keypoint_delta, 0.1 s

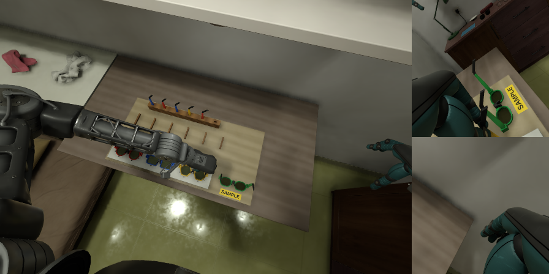R 477 480 99, 0 100 0, 30 0 96, 96, tips 15 -12 123, 21 106 124, 4 106 125, -13 107 122. L 5 681 121, 11 99 0, -97 11 23, 0, tips 15 -38 124, 17 -53 126, 7 -43 65, -10 -42 58. Base. Head 17 69. Camera 821, 0 93 36, 100 0 0

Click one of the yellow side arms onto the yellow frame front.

R500500500t500500500 L500504500t502492498i502509497m500499500r500499499
